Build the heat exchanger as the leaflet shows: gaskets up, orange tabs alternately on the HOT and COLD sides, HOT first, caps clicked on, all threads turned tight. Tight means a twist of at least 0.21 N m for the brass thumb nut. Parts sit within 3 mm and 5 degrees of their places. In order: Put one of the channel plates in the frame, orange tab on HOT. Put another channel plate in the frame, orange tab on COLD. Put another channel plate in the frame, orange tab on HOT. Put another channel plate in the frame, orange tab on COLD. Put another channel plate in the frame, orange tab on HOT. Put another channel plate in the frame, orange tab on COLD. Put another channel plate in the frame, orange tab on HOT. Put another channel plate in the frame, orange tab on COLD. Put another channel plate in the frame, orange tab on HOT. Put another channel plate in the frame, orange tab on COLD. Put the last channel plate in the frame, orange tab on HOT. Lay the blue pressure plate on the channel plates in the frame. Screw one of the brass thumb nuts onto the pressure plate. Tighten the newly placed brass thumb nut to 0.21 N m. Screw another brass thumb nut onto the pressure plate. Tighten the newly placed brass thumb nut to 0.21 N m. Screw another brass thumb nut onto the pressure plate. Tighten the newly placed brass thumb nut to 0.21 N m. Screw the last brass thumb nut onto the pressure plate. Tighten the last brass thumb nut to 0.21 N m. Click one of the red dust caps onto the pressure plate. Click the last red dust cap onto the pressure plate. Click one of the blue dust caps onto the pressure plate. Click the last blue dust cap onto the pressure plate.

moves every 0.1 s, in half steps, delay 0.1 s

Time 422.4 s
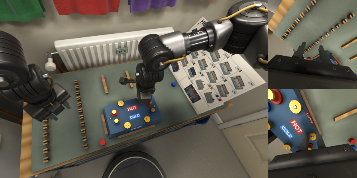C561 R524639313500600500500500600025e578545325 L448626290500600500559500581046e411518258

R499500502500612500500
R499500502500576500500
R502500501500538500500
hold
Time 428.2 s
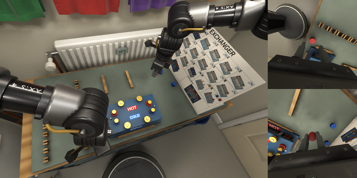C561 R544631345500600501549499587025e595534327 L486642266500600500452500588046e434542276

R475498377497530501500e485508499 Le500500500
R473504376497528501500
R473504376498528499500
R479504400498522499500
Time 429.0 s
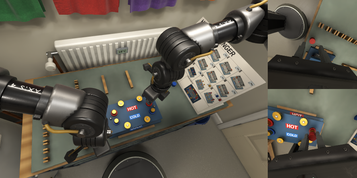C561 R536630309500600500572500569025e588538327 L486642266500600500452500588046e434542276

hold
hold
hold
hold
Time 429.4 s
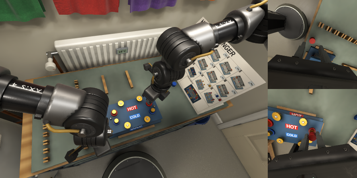C561 R536630309500600500573500569025e588538327 L486642267500600500452500588046e434542276

R501512498
R499524497
R499528497
R498524499
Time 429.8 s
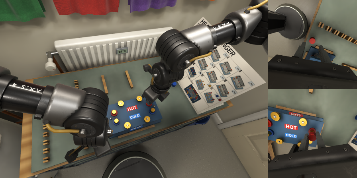C561 R536632309500600500573500569025e588539327 L486642267500600500452500588046e434542276

R498522499
R501522498
R501520498
R501520498
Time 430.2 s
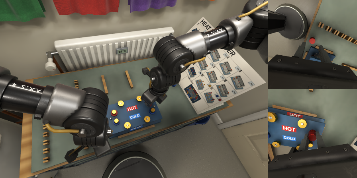C561 R536636309500600501572499569025e587543326 L486642267500600500452500588046e434542276

R501520498
R501526498
hold
hold
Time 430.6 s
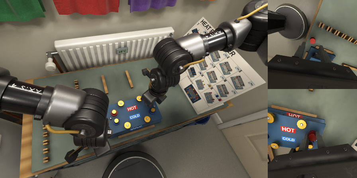C561 R536638309500600501573499569025e587544326 L486642266500600500452500588046e434542276

R501526498
hold
hold
R501510498
R501498498e497490501
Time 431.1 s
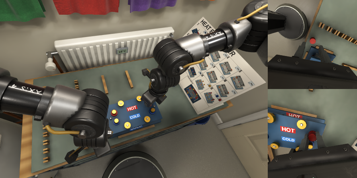C561 R536638309500600501573499569025e587544326 L486642266500600500452500588046e434542276

R501496498
hold
hold
hold
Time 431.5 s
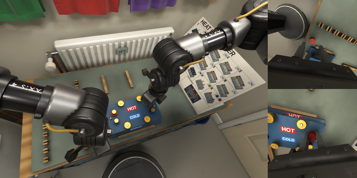C561 R536638309500600501573499569025e587543326 L486642267500600500452500588046e434542276

hold
L499530497
L499556497
L499564497
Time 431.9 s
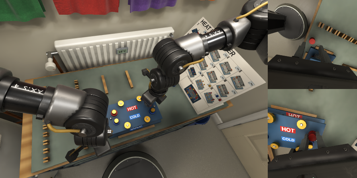C561 R536638309500600501573499569025e587543326 L486646266500600500452500588046e434543275

L499552497
L501538498
L501526498
L500512500
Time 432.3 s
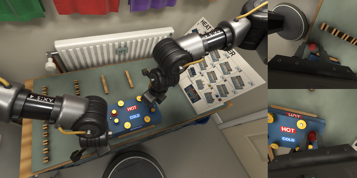C561 R536638309500600501573499569025e587543326 L485655266500600500452500588046e434553274

hold
hold
R501496498499500502511 L501500498500500500460
L501500498500500500460
L501500498500500500460
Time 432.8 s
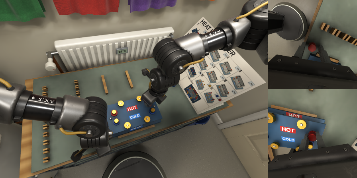C561 R536638309500600501573500569025e587543326 L485656266500600500452500588046e434554274

L501500498500500500462
hold
hold
R499494502 L499494502
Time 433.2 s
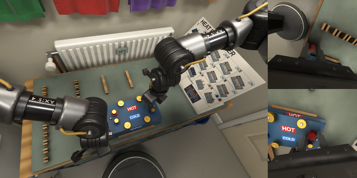C561 R536637308500600500573500569036e588543327 L486656266500600500452500588025e434554274

R503468508 L497468505500494500500
R508442520 L495438509500488500500
R522448549500498500500 L494428517502478501500
R535474581498496499510e539446502 L492434525500468500500e490440502
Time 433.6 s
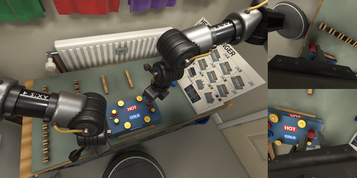C561 R536630311499600500572500569036e589539327 L485649267500600500448500585025e433550274

R542496602498496499500 L491444531500462500500e493440501
R544500612500496500500 L491446536500460500500e489444499
R544500608500496500500 L492448534500462500500
R543500605503496499500 L494450533500462500500
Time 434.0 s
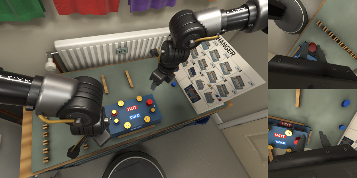C561 R545629330500600499570501571046e598532327 L483638273500600500428500570025e431538274

R542506602503496499500 L502460535500462500500
R542520602500496500500 L513470540500462500500
R541536600500496500500 L525484544500462500500
R539548596500496500500e479528501 L534490548500462500500
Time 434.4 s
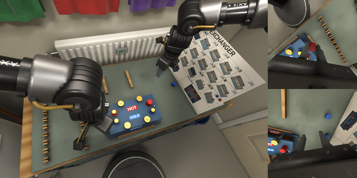C561 R553631350500600499568501573046e602533327 L484630280500600500413500549025e431532274

R537558591503496499500 L538496549500462500500
R533558582503496499500 L540498549500462500500
R521542551 L540502549500462500500
R507518522502498501500 L536500548500464500500
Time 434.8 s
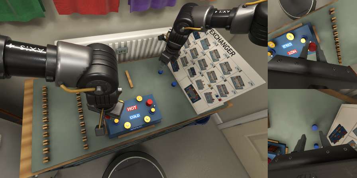C561 R560641367500600499567500575046e597540327 L492629290500600500403500525025e438532278

L525500531502476501500
R499500497
hold
L498500499
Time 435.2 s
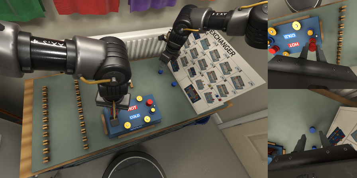C561 R561643368500600500566500575046e595542327 L496630295500600500401500511025e444533280

hold
hold
L500512500
L501522498
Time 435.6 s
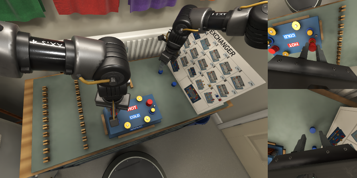C561 R561643368500600500566500575046e595542327 L496630295500600500401500511025e444533280

L501528498
L500524500
L500524500
L500524500
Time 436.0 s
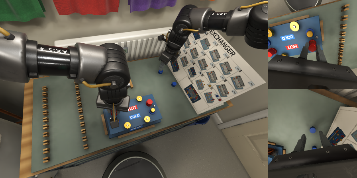C561 R560642368500600500566500575046e595542327 L496634295500600500401500511025e445537280

L500524500
L500520500
L500522500
L499528502
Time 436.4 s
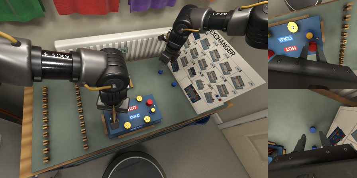C561 R561642368500600500566500575046e595542327 L496637295500600501401500511025e445539280

L499528502498500499500
hold
hold
L499510502
L499498502
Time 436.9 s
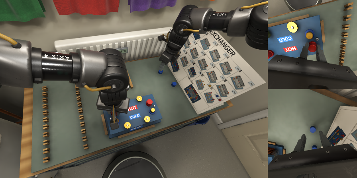C561 R561642368500600500566500575046e595542327 L496638295500600501401500511025e445540280

L500494500
hold
hold
hold
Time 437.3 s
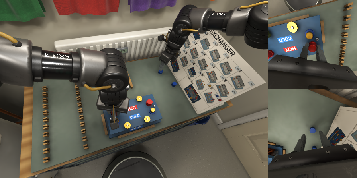C561 R561643368500600500566500575046e595542327 L496638295500600500401500511025e445540280

hold
R502530501
R503556499
R501566498
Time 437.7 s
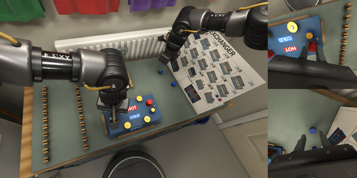C561 R561646368500600500566500575046e595543327 L496638295500600500401500511025e445540280

R500552500
R500536500
R501524498
R501514498
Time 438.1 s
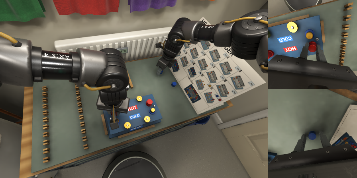C561 R561655368500600500566500575046e592551326 L496638295500600500401500511025e445540280

R501506498
hold
R500498500500500500460 L499494502500500500511
R500498500500500500460
